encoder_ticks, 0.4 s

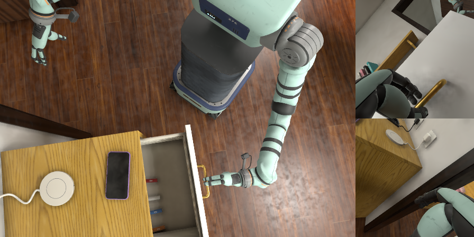R joints 59 90 -18 109 110 -97 66, 537 -363 273, 0 0 -100, 100 0 0, 81, tips 13 -10 103, 18 89 104, 3 90 105. L joints 22 23 20 92 126 -66 -58, 576 271 81, 61 -62 -49, -35 35 -87, 15, tips 13 -26 104, 18 -53 105, 4 -52 105. Torso joints 150. Camera 587 145 1056, -13 -9 -99, -59 81 0
2717,3074,1846,3290,3296,941,2794,81,13,-10,103,18,89,104,3,90,105,2303,2307,2274,3090,3480,1296,1384,15,13,-26,104,18,-53,105,4,-52,105,150

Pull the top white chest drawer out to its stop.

2717,3075,1847,3290,3296,941,2794,81,13,-10,103,18,89,104,3,90,105,2311,2298,2268,3078,3471,1299,1373,7,13,-31,103,18,-48,104,4,-49,104,150
